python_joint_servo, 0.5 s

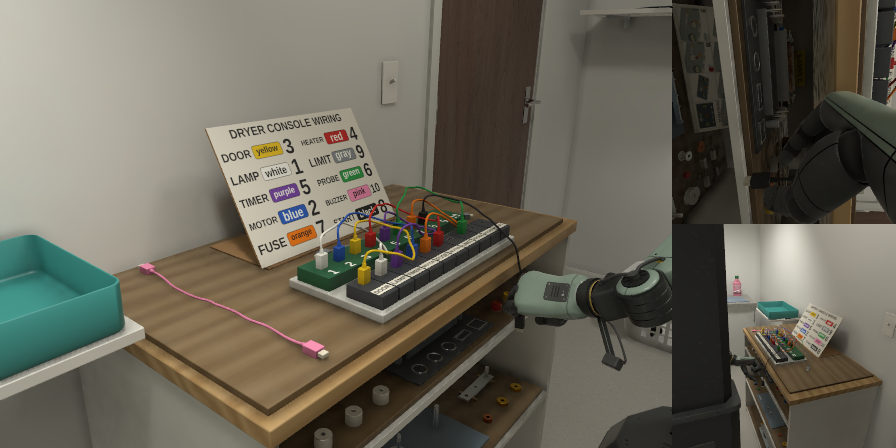R joints 18 31 32 -69 -81 61, 492 -365 760, -66 -41 -63, 38 -90 20, 15, tips 19 32 149, 21 80 150, 8 52 90, -13 48 79. Torso joints 697. Base. Camera 1457 -34 1267, -72 -61 -32, -65 76 0
arm.servo_j([0.310, 0.545, 0.552, -1.209, -1.407, 1.072])
arm.gripper.move(0.015)
arm.move_thumb(0.019, 0.032, 0.149)
arm.move_index(0.021, 0.080, 0.150)
arm.move_middle(0.008, 0.052, 0.090)
arm.move_ring(-0.013, 0.048, 0.079)
torso.move(0.697)
base.move(0.000, 0.000, 0.000)

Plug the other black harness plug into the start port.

arm.servo_j([0.345, 0.518, 0.557, -1.234, -1.351, 1.087])
arm.move_thumb(0.020, 0.032, 0.149)
arm.move_index(0.020, 0.081, 0.150)
arm.move_middle(0.008, 0.053, 0.089)
arm.move_ring(-0.014, 0.049, 0.079)
base.move(0.000, 0.000, -0.001)
